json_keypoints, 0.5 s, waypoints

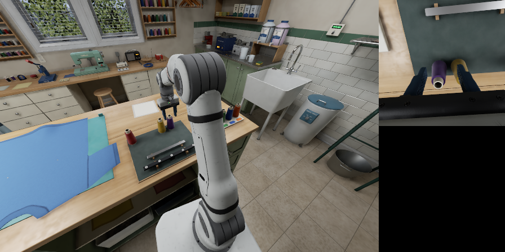R 598 26 1061, 0 -1 -100, -18 98 -1, 55. Base. Camera 2 122 1531, 69 -25 -68, -34 -94 0
{"arm": {"points": [598.1, 26.9, 1181.2, 604.9, -10.7, 1061.4, 591.2, 63.2, 1061.0]}, "base": [0.0, 0.0, 0.000]}

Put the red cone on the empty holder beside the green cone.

{"arm": {"points": [606.2, 231.7, 1177.2, 613.0, 194.8, 1057.2, 599.3, 268.7, 1057.2]}, "base": [0.2, 0.0, 0.000]}
